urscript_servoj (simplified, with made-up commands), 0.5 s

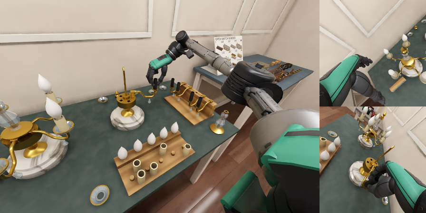R joints 96 51 -78 46 123 -88 -79, 601 -369 213, 2 8 -100, 25 97 8, 11, tips 15 35 124, 24 62 125, 7 60 125, -10 43 56, -21 40 54. L joints 104 54 -44 84 77 -104 12, 536 327 465, -1 0 -100, -98 21 1, 96, tips 15 12 123, 21 -106 124, 4 -106 125, -13 -107 122, -28 -104 102. Torso joints 216. Base. Head -34 32. Camera 144 -51 517, 61 -48 -63, -56 -83 9
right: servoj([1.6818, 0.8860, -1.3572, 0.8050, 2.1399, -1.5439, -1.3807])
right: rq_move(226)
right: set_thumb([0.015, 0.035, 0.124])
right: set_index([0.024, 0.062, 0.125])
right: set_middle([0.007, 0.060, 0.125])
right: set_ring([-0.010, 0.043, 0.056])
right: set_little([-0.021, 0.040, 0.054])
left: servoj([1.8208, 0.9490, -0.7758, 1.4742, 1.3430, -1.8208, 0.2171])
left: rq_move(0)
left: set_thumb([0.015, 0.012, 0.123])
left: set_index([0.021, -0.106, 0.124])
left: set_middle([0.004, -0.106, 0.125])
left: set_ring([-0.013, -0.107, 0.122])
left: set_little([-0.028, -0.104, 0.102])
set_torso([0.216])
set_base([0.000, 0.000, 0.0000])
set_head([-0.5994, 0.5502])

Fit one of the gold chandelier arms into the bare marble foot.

right: servoj([1.6687, 0.8858, -1.3540, 0.8042, 2.1410, -1.5351, -1.3888])
right: rq_move(255)
right: set_thumb([0.017, 0.049, 0.120])
right: set_index([0.023, 0.055, 0.123])
right: set_middle([0.006, 0.053, 0.122])
right: set_ring([-0.011, 0.042, 0.056])
right: set_little([-0.020, 0.040, 0.054])
set_base([0.000, 0.000, 0.0002])
